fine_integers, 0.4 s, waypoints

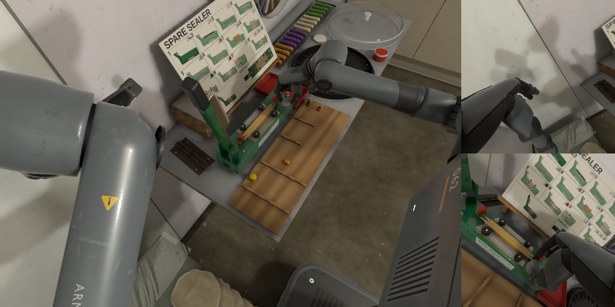R 500 -432 978, 0 -1 -100, 100 -3 0, 11, tips 16 27 123, 25 65 125, 6 45 64, -14 43 57. L 583 167 1312, 0 0 -100, -100 0 0, 96, tips 17 13 122, 29 -106 123, 6 -107 125, -18 -107 121. Base. Camera 265 214 1660, 34 -44 -83, -85 -53 -7
50046,-43184,97811,22527,21836,-107,1145,1583,2698,12345,2514,6500,12488,560,4487,6365,-1353,4260,5667,58263,16679,131170,-22222,22193,-57,9600,1694,1267,12195,2906,-10599,12348,560,-10691,12459,-1799,-10701,12100,0,0,0

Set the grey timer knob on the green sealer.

56135,-48897,96425,16910,26357,77,0,1782,3830,12046,2421,5495,12149,560,4399,6481,-1343,4271,5651,58320,16686,131161,-22229,22206,3,9600,1694,1267,12195,2906,-10599,12348,560,-10691,12459,-1799,-10701,12100,10,-20,6
